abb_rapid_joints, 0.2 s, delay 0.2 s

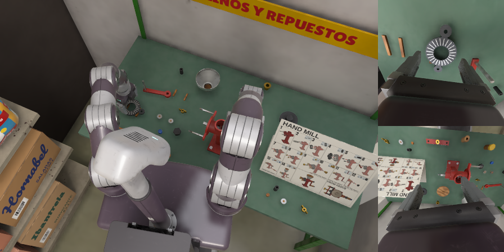R joints 6 -5 15 129 0 41 -6, 312 -216 382, 0 0 -100, 0 100 0, 94. L joints 16 64 24 65 1 26 -122, 500 314 65, 1 0 -100, 96 -27 1, 94. Torso joints 814. Base. Camera -202 -156 1515, 39 11 -91, 17 -98 -4
T_ROB_R: MoveAbsJ [6.3,-5.4,14.8,129.1,0.0,41.2,-6.2], vmax, fine, tool0;
T_ROB_R: g_MoveTo 94.0;
T_ROB_L: MoveAbsJ [16.0,64.3,23.8,65.5,0.5,26.1,-122.2], vmax, fine, tool0;
T_ROB_L: g_MoveTo 93.7;
Set_torso [813.7];
Set_base [0.0,0.0,0.0];

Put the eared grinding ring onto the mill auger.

T_ROB_L: MoveAbsJ [15.9,71.4,22.8,60.1,0.5,25.4,-122.2], vmax, fine, tool0;
Set_base [-0.1,0.1,0.0];
